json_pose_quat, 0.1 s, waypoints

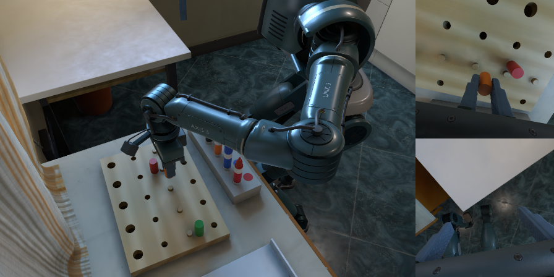R 372 -187 222, 0 0 -100, 0 -100 0, 110. L 426 348 80, 0 0 -100, 36 -93 0, 20. Base. Camera 375 849 727, -6 -67 -74, -100 7 1
{"right": {"position": [0.372, -0.187, 0.222], "rotation": [0.000, -1.000, 0.000, 0.000], "gripper": 0.110}, "left": {"position": [0.426, 0.348, 0.080], "rotation": [0.000, -0.983, -0.184, 0.000], "gripper": 0.020}, "base": [0.000, 0.000, 0.000]}

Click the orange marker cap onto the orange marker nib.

{"left": {"position": [0.405, 0.339, 0.150], "rotation": [0.000, -0.983, -0.183, 0.003], "gripper": 0.010}, "base": [0.000, -0.001, 0.001]}
